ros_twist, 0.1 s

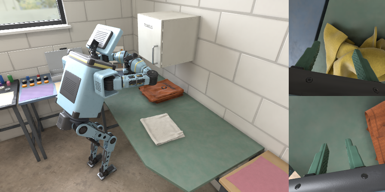R 399 -101 159, 4 3 -100, 87 -49 2, 33. L 659 81 116, 36 25 -90, -19 -92 -34, 63. Base. Camera -628 -1294 950, 61 60 -52, 69 -72 -1

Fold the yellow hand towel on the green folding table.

right_twist: {linear: {x: 0.001, y: 0.056, z: 0.004}, angular: {x: -0.12, y: 0.08, z: 0.60}}
right_gripper: {position: 0.033}
left_twist: {linear: {x: 0.024, y: -0.002, z: -0.064}, angular: {x: 0.20, y: 0.01, z: 0.11}}
left_gripper: {position: 0.060}
cmd_vel: {linear: {x: 0.000, y: 0.000}, angular: {z: 0.00}}
